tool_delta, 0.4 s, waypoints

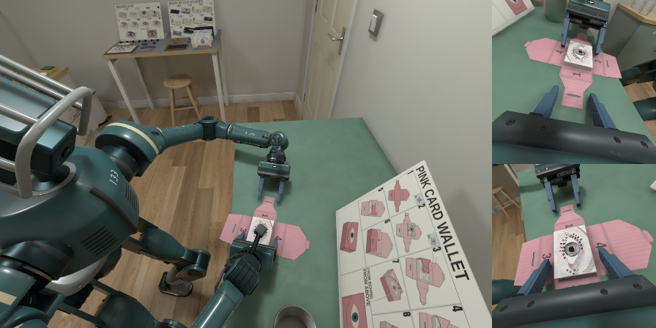R 0 663 346, 20 64 74, 97 0 -26, 90. L 44 665 505, -23 53 -82, -96 0 27, 56. Base. Camera 680, -4 70 71, 100 6 0

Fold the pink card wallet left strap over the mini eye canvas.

R498499502500499501500 L498500501500499500478 B500500500
